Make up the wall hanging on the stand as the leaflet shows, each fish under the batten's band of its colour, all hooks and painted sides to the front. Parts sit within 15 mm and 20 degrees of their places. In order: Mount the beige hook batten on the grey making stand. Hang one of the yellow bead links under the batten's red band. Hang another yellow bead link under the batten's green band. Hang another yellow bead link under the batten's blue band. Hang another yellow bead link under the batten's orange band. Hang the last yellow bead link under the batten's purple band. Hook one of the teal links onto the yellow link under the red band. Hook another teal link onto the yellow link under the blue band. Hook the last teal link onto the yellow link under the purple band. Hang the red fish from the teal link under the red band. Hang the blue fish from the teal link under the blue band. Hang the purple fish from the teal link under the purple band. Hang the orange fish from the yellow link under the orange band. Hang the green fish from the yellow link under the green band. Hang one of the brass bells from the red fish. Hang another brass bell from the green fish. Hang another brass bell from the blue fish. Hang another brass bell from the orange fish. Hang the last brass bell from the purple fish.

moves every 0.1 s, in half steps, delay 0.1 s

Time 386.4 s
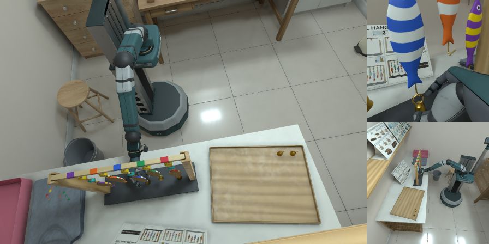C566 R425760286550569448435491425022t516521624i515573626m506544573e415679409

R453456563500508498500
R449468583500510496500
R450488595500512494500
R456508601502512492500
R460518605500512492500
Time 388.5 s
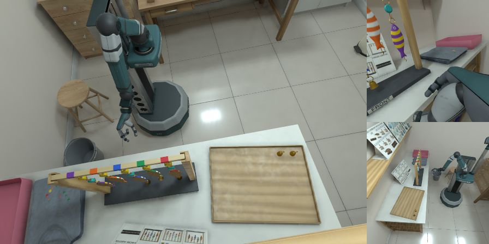C566 R404758344545562436419499442022t516521624i515573626m506543574e408648432

B528500499
B534500499
B539500499
B544500498
B548500497
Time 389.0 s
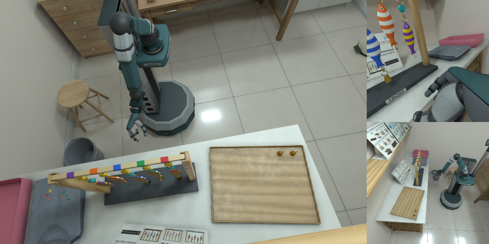C566 R417758344545562435418499442022t516521624i515573626m506543574e423648431

B553500497
B558500497
B561500496
B564500496
B567500496
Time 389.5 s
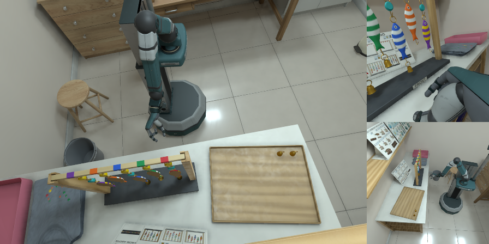C566 R446758343544562435418499443022t516521624i515573626m506543574e451648431

B570500495
B573500495
B574500495
B574499495
B575499495
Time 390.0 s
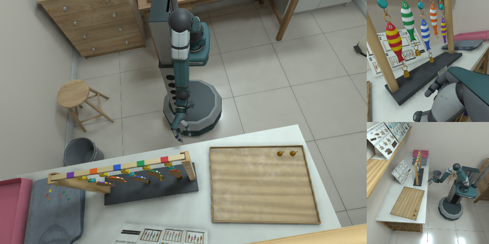C566 R478758342544562434417499444022t516521624i515573626m506543574e488648429

B576500497
B576500497
B575500495
B573499495
B572500495
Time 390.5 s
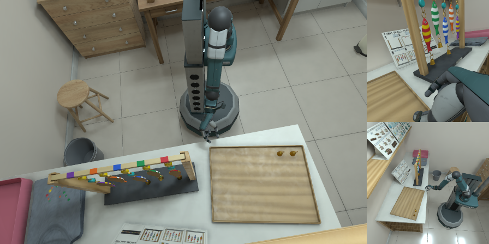C566 R519758339542562434416499446022t516521624i515573626m506543574e527648426

B570500497
B568500497
B565500495
B561499496
B558499496
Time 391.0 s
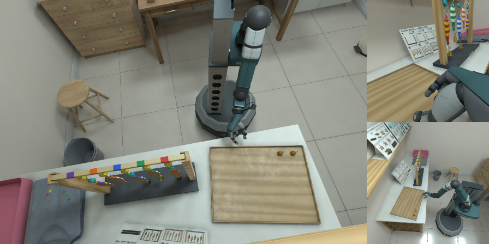C566 R554758336541562433415499447022t516521624i515573626m506543574e563648424

B554500498
B550500499
B545500497
B539500497
B534500498
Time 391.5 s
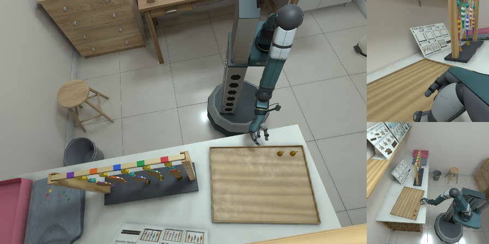C566 R580758334540562432415499448022t516521624i515573626m506543574e590648421

B529500498
B524500498
B518500499
B512500499
B506500500
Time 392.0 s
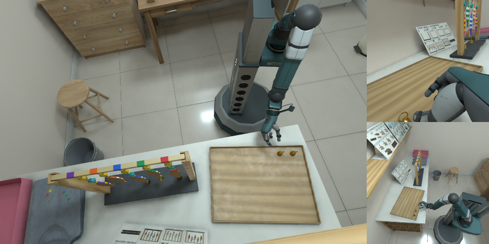C566 R593758333540562432414499449022t516521624i515573626m506543574e604648420

hold
hold
hold
hold
R510508486502496502500t499501500i500497500
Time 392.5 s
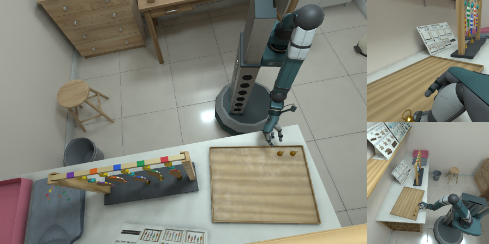C566 R595758332540562432414499449022t516521624i515573626m506543574e606648420

R522518472504492502500i500498500
R531530463508490502500
R533536461508490504500t500501500
R527542470506492504500
R518542482504494502500
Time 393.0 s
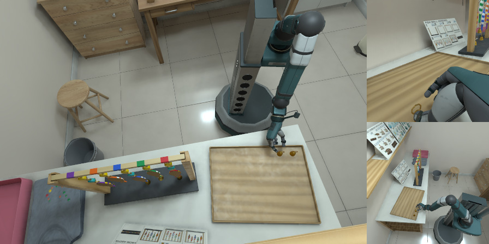C566 R601764325543566438418500443020t515522624i515571626m506543574e607653414

R510536492
R504526496
R500520498
R500516500
hold
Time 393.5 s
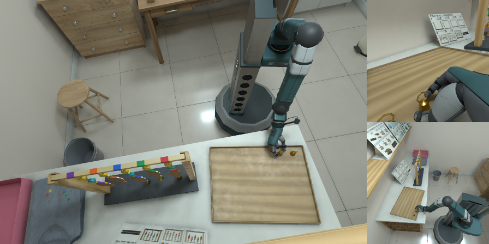C566 R603773323544567440419500441020t515523624i515571626m506543574e608660408

R500504502
hold
hold
Rt500505500i500493500
hold
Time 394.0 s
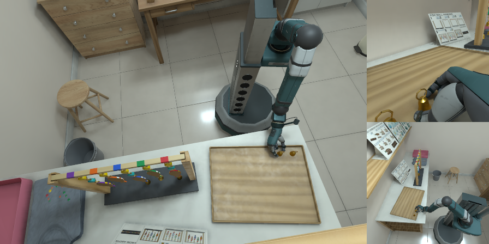C566 R603774323544567440419500441019t515523624i515571626m506543574e608661407

Rt500505500i500493500
Rt500504500i500493500
Rt500504500i501493500
Rt500501500i500497499
Rt500505499i501494498
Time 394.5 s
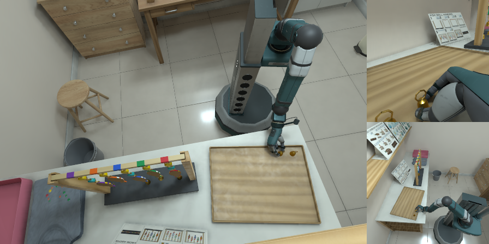C566 R603774323544567440419500441010t515528625i515562627m506543574e608661407

Rt500509497i501491496m500500497
Rt501512497i502489497
Rt501511497m500500497
Rt501512497m500500497
Rm500500497
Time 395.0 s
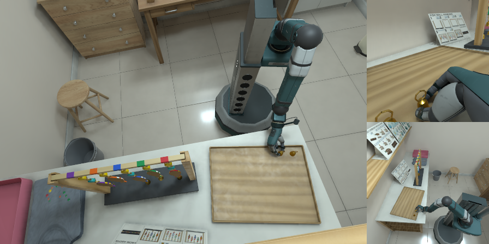C566 R603774323544567440419500441008t515529624i516560626m506544571e608661407

Ri501489496m500500497
R500498500t501510497m500500497
R500490500i501490497m500500497
R500478500t501509498i501491498m500500497
R500464498i501492498m500500497
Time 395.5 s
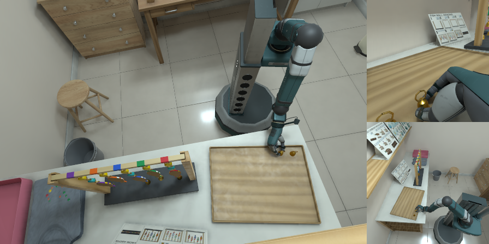C566 R603773323544567440419500441008t515529624i516560625m506544566e608660408

R498452494
R488446474502500500500m500501498
R479448452506502500500
R473456442508502500500
R473468446506502500500
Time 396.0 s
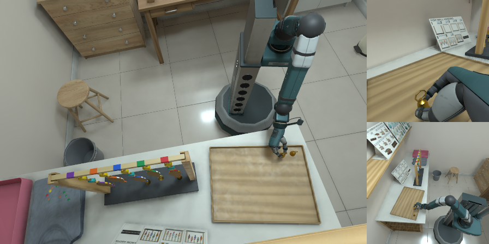C566 R601762317543568441419501442009t515529624i515560626m506545563e608654414

R477476456504502500500
R483482468
R488490484502500500500
hold
R498500500500500500500
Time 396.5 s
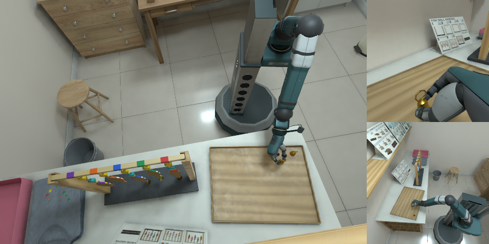C566 R595756307543571443418504443009t515529624i515560626m506545563e607654413

R500500500
hold
B497500500
B491500500
B484500501
B478500501
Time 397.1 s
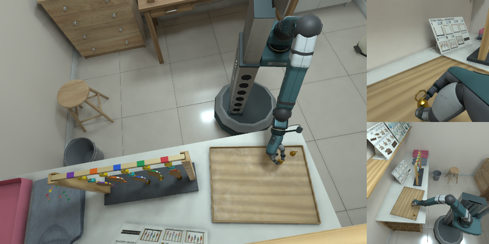C566 R593756307542571443418504443009t515529624i515560626m506545563e605654413

B471500501
B465500501
B459500501
B453500501
B448500501
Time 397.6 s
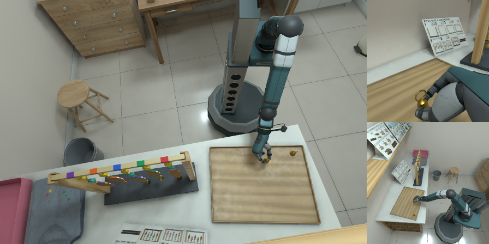C566 R576756309543571444418504443009t515529624i515560626m506545563e589654415

B444500502
B440500502
B436500502
B432500502
B430500502
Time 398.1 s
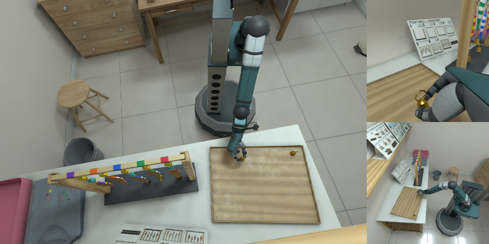C566 R545756312543571444419504442009t515529624i515560626m506545563e559654418

B428500502
B427500502
B425500502
B425500503
B425500503
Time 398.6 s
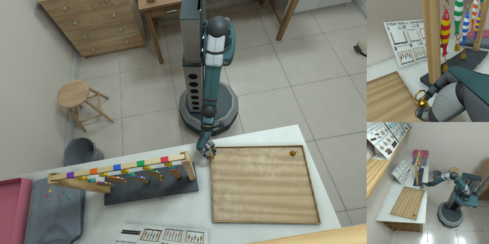C566 R508756315543571444419504442009t515529624i515560626m506545563e521654421

B426500502
B427500502
B430500502
B433500502
B436500502
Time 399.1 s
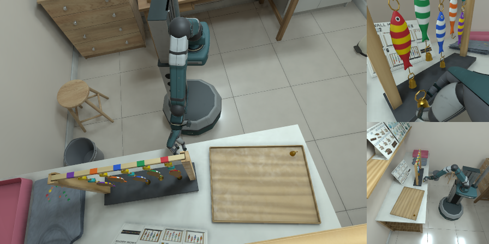C566 R471756318544571444419504441009t515529624i515560626m506545563e483654424

B440500502
B444500502
B449500502
B453500501
B459500501
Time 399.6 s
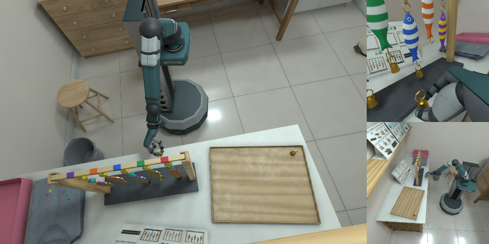C566 R442756321544571445420504440009t515529624i515560626m506545563e452654427

B466500501
B472500501
B478500501
B484500500
B491500500
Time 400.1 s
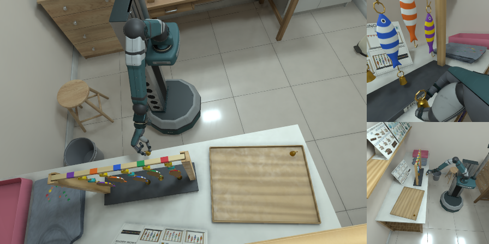C566 R427756322544571445420504440009t515529624i515560626m506545563e435654428

hold
hold
hold
hold
hold
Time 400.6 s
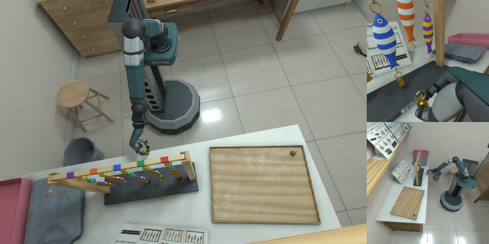C566 R425756322544571445420504440009t515529624i515560626m506545563e433654428

hold
R488490486502502500500
R477478468506504500500
R463466451508504498500
R453460443510506498500
R445456439510506498500
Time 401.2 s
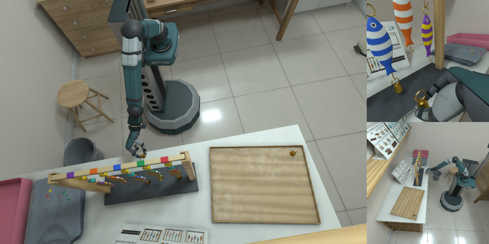C566 R421752316544572446419506442009t515529624i515560626m506545563e431655427

R443456437510506498500
R451462439508506498500
R463472445506504498500
R481482454504502500500
R493490464
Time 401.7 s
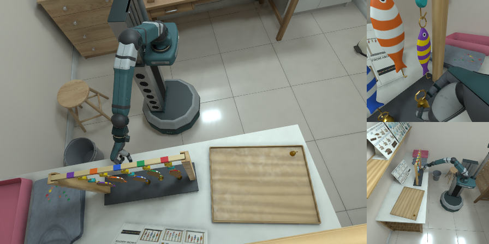C566 R409743302543576450416512447009t515529624i515560626m506545563e427663422

R498496480
R498498492
hold
hold
R504502486494498502500
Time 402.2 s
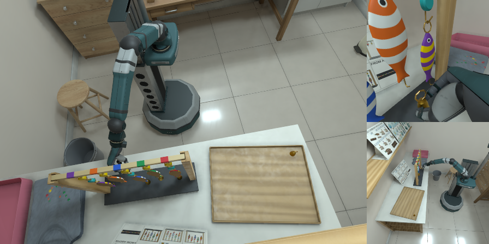C566 R407741295543576451416513447009t515529624i515560626m506545563e426668419

R507504470490498504500
R507506464492498502500
R505504466
R504502474498498500500
R502504482
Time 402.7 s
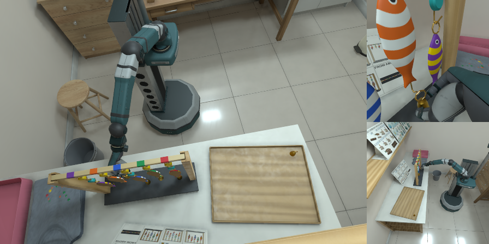C566 R408742288542574448417509445009t515529624i515560626m506545563e426674415

R502506486
R502508488
R502510490
R500512492
R500514494
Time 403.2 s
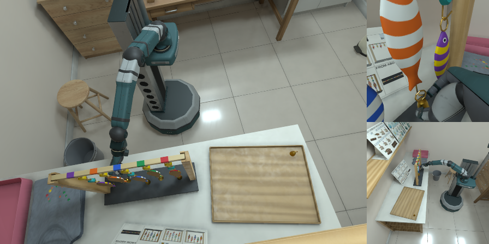C566 R408743285543574448417509445009t515529624i515560626m506545563e426679413

R502514496
R502508498
hold
hold
Rt500506498i501494498
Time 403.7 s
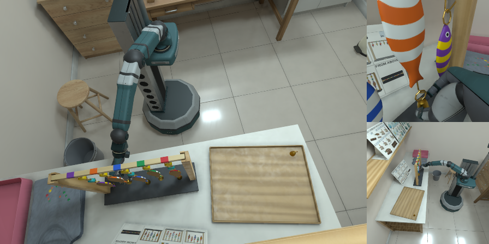C566 R409746283543574448417509445009t515529624i515560626m506545563e426682412

Rt500502499i500498499
Rt500499500i500501500
Rt500497500i499503500
Rt500495500i499505500
Rt500488500i500515499m500499505
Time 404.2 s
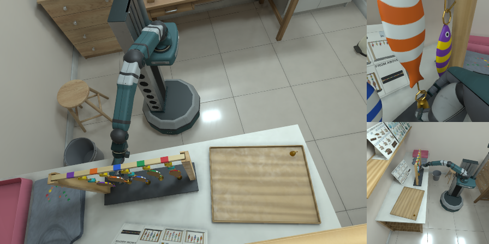C566 R409746283543574448417509445012t515527624i515562626m506545563e426681412

Rt500493500i500511499m500499504
R500500500t500497500m500499507
Rt500501500i500501500m500499507
Rm500500506
Rt500501500
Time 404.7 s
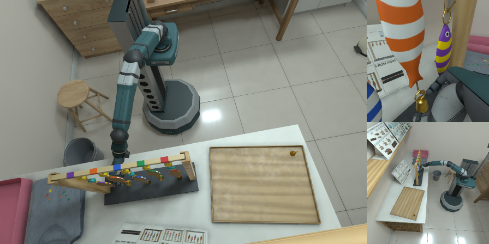C566 R409746283543574448417509445025t515519624i515574625m506543570e426682412

R496492506m500500502
R490482514
R480466524500502500500
R473456536500504500500
R477456560498506500500
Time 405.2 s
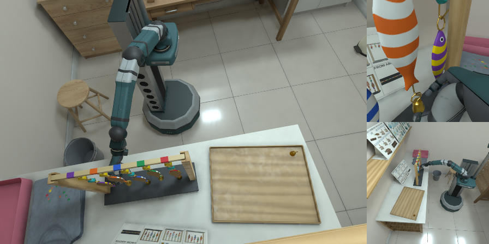C566 R406743286542574448417509445024t515520624i515574625m506543574e426677414

R487466586498506500500
R500488602496504500500
R514514606494502500500
R526532606494502500500
R530538605494500498500
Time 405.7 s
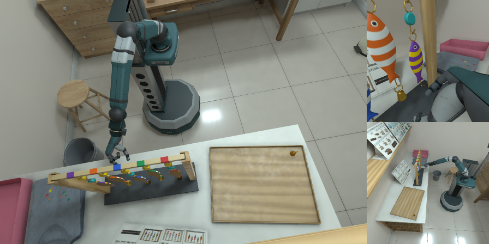C566 R404736305540572443415507449024t515520624i515574625m506543574e427655429

R532540603494500500500
R532540601494500500500
R532540603494500498500
R532540603492500498500
R532542603492500498500
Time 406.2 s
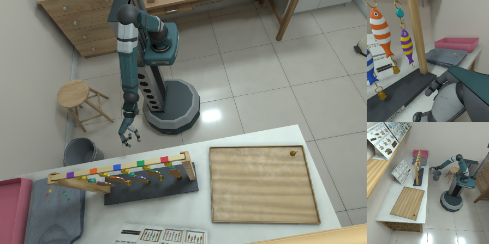C566 R413747335539568438414503449024t515520624i515574625m506543574e430645439

R530540597494500500500
R527536586494500500500
R523530576494500498500
R519524558496500498500
R515518542
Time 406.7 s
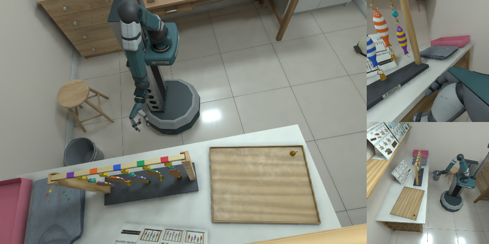C566 R420756359539563433414500450024t515520624i515574625m506543574e431643441

R510510522
R504504508500500500500
hold
hold
hold
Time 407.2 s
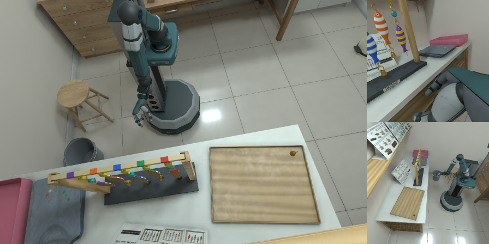C566 R422758365540562432414500449024t515520624i515574625m506543574e431644441

B503500500
B507500499
B513500499
B519500498
B524500497
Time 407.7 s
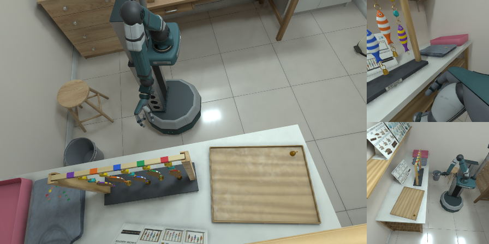C566 R426758365540562432414500449024t515520624i515574625m506543574e433644440

B529500496
B534500495
B539500495
B544500494
B549500494
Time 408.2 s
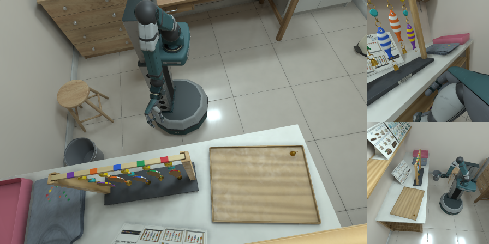C566 R439758364539562432413500451024t515520624i515574625m506543574e449644439

B553500493
B556500493
B559499492
B563499492
B566499493
